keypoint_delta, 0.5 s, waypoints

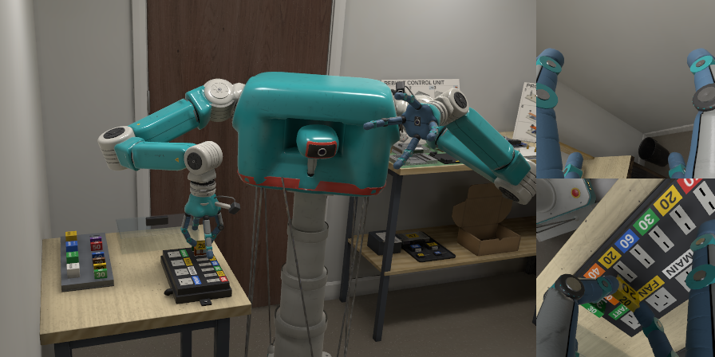R -131 619 1294, 0 100 0, -94 0 -33, 23, tips 0 -17 122, 80 0 120, 0 19 122, -80 0 120. L 280 286 1153, -67 11 -73, -73 5 68, 126, tips 0 73 123, 73 0 123, 0 -73 123, -73 0 123. Base. Camera 705, 2 33 94, 100 -5 0

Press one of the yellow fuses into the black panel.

R503510499486499496514499506t500520488i505500497m500471481r500500500 L500499501499501499499500499 B500500500
